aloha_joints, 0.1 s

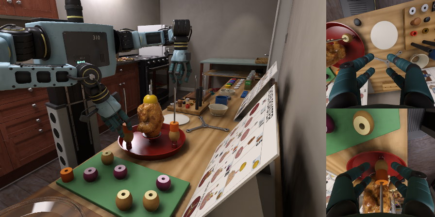R joints 75 57 -92 130 75 -60 -94, 365 -77 903, 9 40 -91, -98 20 -1, 44, tips 18 -30 131, 19 30 131, -19 30 131, -19 -30 131. L joints 99 71 -89 122 97 -96 -43, 397 267 1021, 0 0 -100, 7 100 0, 27, tips 18 21 131, 19 -22 131, -19 -21 131, -19 21 131. Torso joints 703. Base. Camera 855 -477 1197, -57 75 -34, 80 60 -2
[1.719, 1.239, -1.560, 2.134, 1.690, -1.671, -0.744, 0.24, 0.018, 0.021, 0.131, 0.019, -0.022, 0.131, -0.019, -0.021, 0.131, -0.019, 0.021, 0.131, 1.306, 0.990, -1.611, 2.278, 1.310, -1.046, -1.646, 0.39, 0.018, -0.030, 0.131, 0.019, 0.030, 0.131, -0.019, 0.030, 0.131, -0.019, -0.030, 0.131, 0.703, 0.000, 0.000, 0.000]

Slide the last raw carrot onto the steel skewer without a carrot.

[1.719, 1.240, -1.560, 2.135, 1.690, -1.671, -0.743, 0.24, 0.018, 0.021, 0.132, 0.019, -0.021, 0.132, -0.019, -0.021, 0.132, -0.019, 0.021, 0.131, 1.301, 1.132, -1.590, 2.347, 1.254, -1.046, -1.471, 0.39, 0.018, -0.031, 0.131, 0.019, 0.030, 0.131, -0.019, 0.031, 0.131, -0.019, -0.031, 0.131, 0.703, 0.000, 0.000, 0.000]
